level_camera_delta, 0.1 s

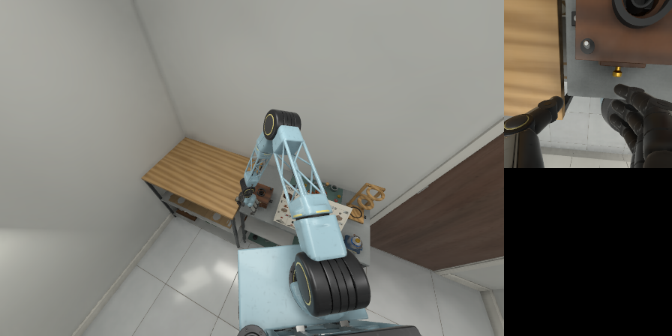R -38 1112 567, -4 100 2, 91 5 -40, 87, tips 0 -56 176, 30 54 178, 0 54 178, -30 54 178. Base. Camera 1186, 0 77 64, 100 0 0

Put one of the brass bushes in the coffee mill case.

R501500500500500500533t500480503i500542496m500521502r500543496 B500500500
